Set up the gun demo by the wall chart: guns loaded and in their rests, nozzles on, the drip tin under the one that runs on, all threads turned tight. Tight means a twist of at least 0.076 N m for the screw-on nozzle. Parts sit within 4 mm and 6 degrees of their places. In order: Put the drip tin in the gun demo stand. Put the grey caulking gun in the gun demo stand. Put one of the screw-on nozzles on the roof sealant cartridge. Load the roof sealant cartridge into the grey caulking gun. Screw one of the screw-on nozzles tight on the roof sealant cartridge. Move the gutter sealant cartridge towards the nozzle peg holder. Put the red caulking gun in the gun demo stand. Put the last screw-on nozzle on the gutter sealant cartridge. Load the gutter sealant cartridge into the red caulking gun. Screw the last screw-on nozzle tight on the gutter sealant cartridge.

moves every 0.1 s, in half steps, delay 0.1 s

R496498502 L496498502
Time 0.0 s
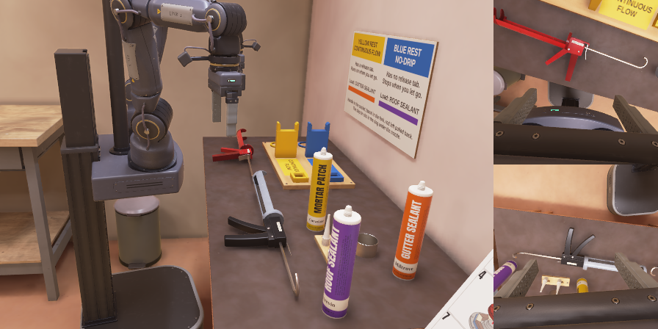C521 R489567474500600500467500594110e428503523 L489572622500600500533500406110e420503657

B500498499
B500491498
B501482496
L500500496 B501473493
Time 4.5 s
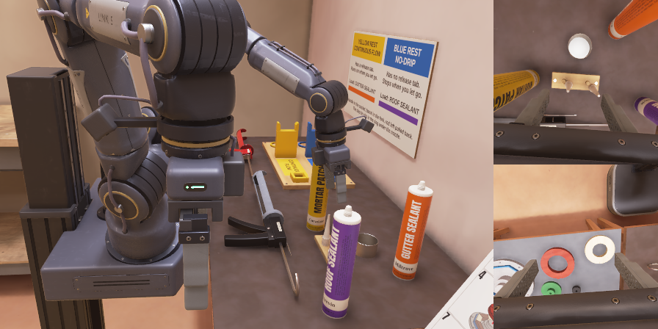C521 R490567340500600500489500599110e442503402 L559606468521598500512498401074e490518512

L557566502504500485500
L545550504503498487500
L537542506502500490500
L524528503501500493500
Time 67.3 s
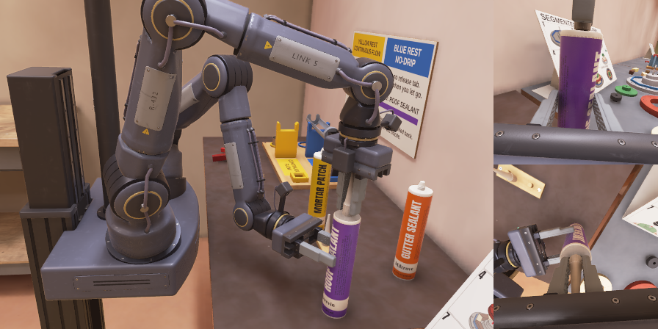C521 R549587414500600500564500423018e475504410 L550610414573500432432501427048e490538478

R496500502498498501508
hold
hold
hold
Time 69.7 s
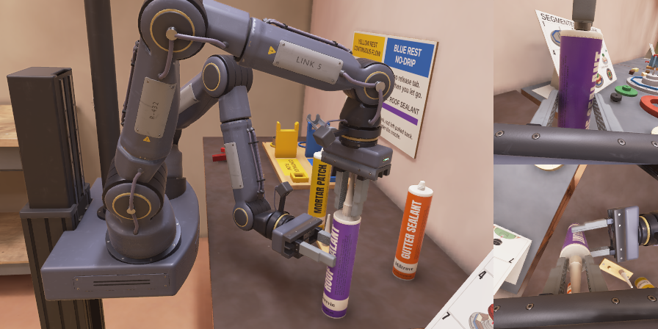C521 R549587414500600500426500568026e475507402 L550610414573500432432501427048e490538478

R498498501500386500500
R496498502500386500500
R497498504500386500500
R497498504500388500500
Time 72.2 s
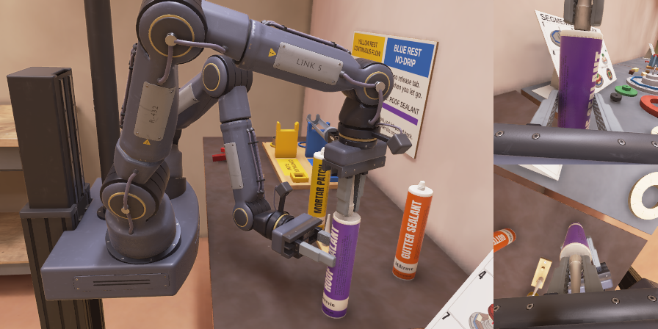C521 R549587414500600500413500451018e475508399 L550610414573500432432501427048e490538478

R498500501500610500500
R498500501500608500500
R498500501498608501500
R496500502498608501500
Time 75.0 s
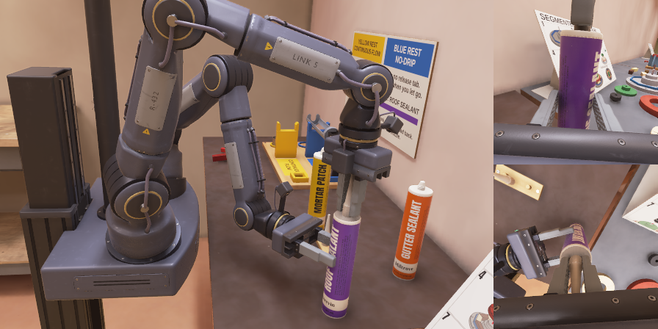C521 R550587414500600500561500421018e475504411 L550610414573500431431501427048e490538479

hold
R496500502500502500512
hold
hold
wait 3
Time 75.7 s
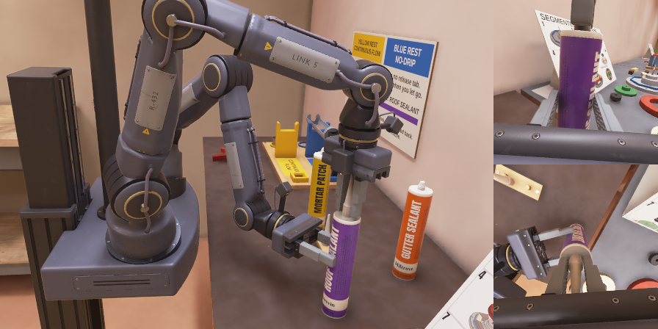C521 R549588414500600500561500420029e475504411 L550610414573500432432500427048e490538478

hold
R499490503
R498480501
R496464502
R496452502
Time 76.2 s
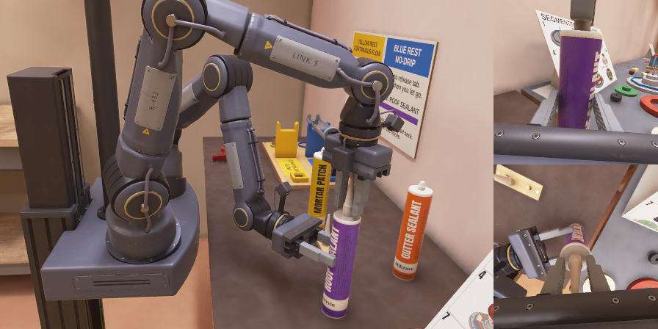C521 R549585414500600500560500420030e474504410 L550610414573500432432501427048e490538478

R497438504
R497428504
R498424501
R498422501
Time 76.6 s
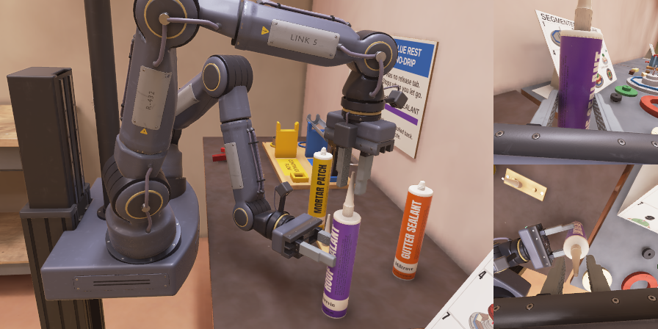C521 R549574414500600500560500420030e472504410 L550610414573500432432501427048e490538478

R493434504498496501500 L499492503498496501500
R485448505497494499500 L499484507497492504500
R480466505499494498500 L499466512495488507500
R479476506500494500500 L498448519494482510500
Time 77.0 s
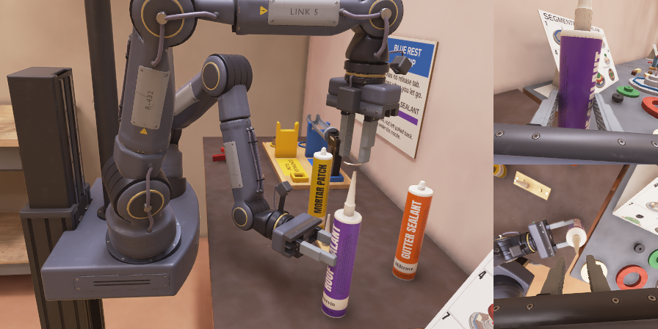C521 R548560415500600500562499422030e470503409 L550610415575501434434499425048e489537479

R482484505 L497434526491476513500
R488488504 L498428532488472517500
R493492504 L497426538488470520500
R495496503 L493428539488472520500
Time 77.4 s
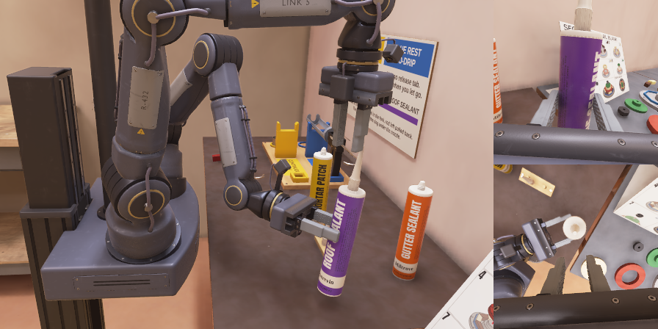C521 R545557415500600500564500423030e467503408 L550598420584506447448488416048e483526484

L490432539486472521500
L491436540485472519500
L489440539485472519500
L487440540486474521500
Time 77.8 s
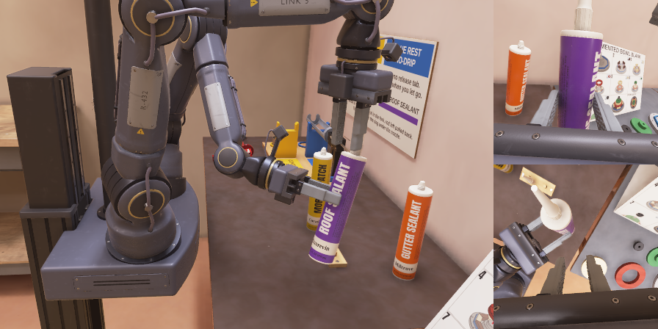C521 R545556415500600500564500423030e467503408 L549584428592516464469473409048e474514494

L486438539485474523500
L486438539484474522500
L482434536482476522500
L480430535483478524500
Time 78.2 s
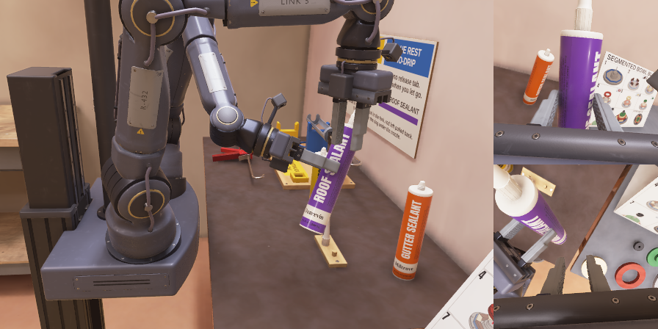C521 R545556415500600500564500423030e467503408 L547572436594529480493460409048e466507503

L480430530485480523500
L480434526486482521500
L483442520488486517500
L488448515491490513500
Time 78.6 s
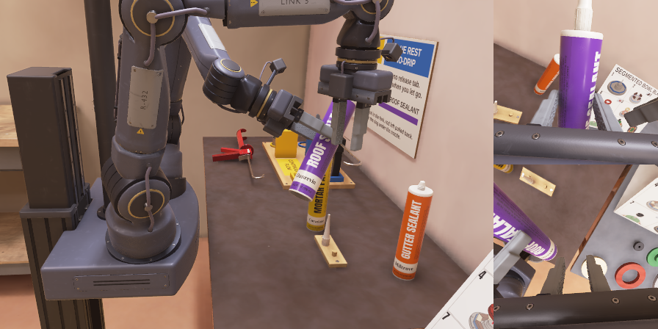C521 R545556415500600500564500423030e467503408 L543559442589543489514450414048e461503514

L490458512496494509500
L494470510497496504500
L496482504
hold
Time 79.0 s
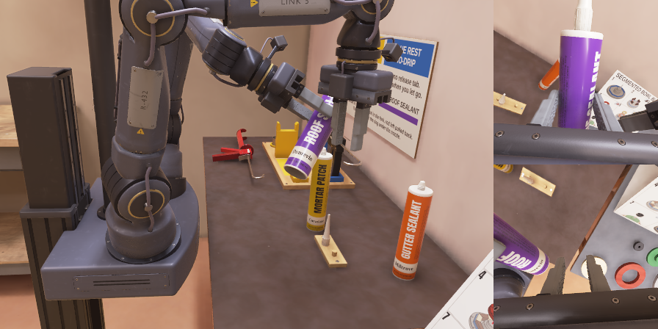C521 R545556415500600500564500423030e467503408 L541551444586550492522448417048e460502518

L496494502
hold
hold
B500503500
B500512500
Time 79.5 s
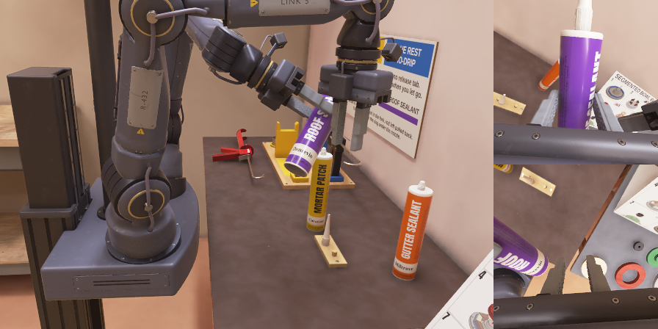C521 R545556415500600500564500423030e467503408 L541550444586550492522448417048e460502519

B500524500
L496496511 B500536500
B500547501
B500555501
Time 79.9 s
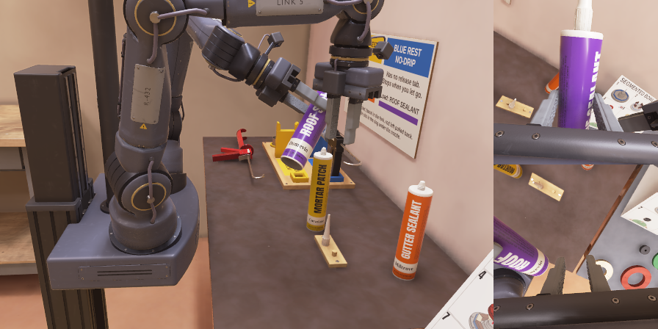C521 R544556426500600500564500423030e466503417 L540550455586550492522448418048e459502528

B500562501
B500566500
B500568501
B501566501
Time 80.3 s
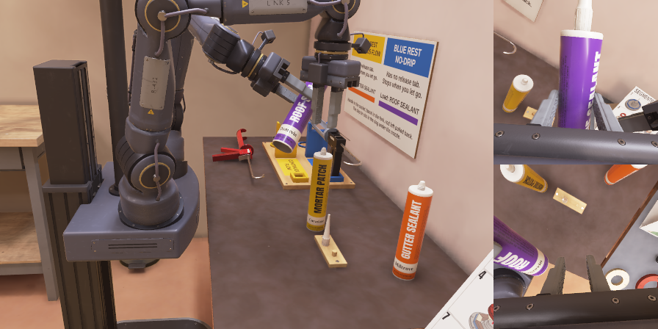C521 R541556453500600500564500423030e463503442 L537550482586550492523448418048e456502553

B501562501
B500557500
B500550500
B500541501
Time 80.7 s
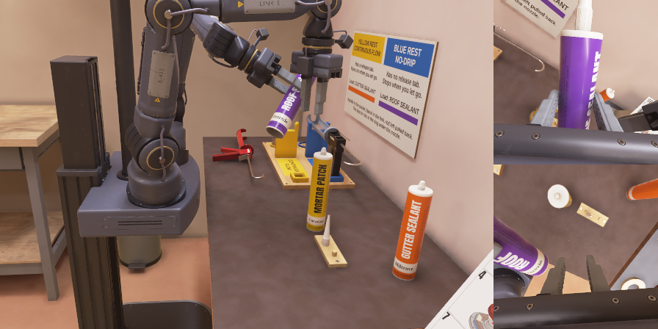C521 R538556481500600499564499424030e460503474 L534550510586550492523448418048e453502584

B500529501
B500517500
hold
hold
